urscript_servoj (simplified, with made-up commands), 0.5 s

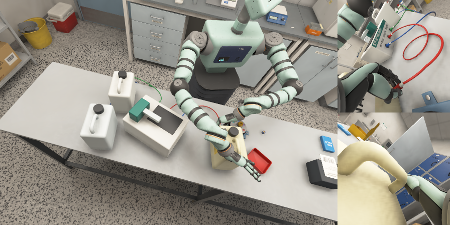R joints 77 43 -48 57 106 -50 -14, 722 -150 139, 29 23 -93, 67 64 37, 25, tips 47 87 62, 22 121 81, 4 129 86. L joints 86 24 -70 84 99 -62 0, 481 -121 57, 16 0 -99, -1 100 0, 10, tips 11 -26 104, 21 -47 106, 5 -50 105. Torso joints 251. Base. Camera 848 -544 853, -51 16 -85, 13 99 11
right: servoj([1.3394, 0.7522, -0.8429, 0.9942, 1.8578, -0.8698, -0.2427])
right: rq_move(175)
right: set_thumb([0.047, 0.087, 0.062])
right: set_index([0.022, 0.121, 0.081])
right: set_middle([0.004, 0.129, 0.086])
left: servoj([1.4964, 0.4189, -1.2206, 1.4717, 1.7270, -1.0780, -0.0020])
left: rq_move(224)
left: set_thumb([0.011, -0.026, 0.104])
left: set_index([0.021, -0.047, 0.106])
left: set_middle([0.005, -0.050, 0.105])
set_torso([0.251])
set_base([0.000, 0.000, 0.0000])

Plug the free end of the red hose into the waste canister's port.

right: servoj([1.3331, 0.7602, -0.8434, 1.0132, 1.8490, -0.8596, -0.2370])
right: rq_move(173)
right: set_thumb([0.046, 0.087, 0.062])
right: set_index([0.022, 0.122, 0.080])
right: set_middle([0.004, 0.128, 0.085])
left: servoj([1.4967, 0.4077, -1.2136, 1.4355, 1.7431, -1.0816, -0.0339])
left: rq_move(255)
left: set_thumb([0.014, -0.041, 0.100])
left: set_index([0.018, -0.038, 0.103])
left: set_middle([0.005, -0.044, 0.103])
set_base([0.000, 0.000, -0.0001])
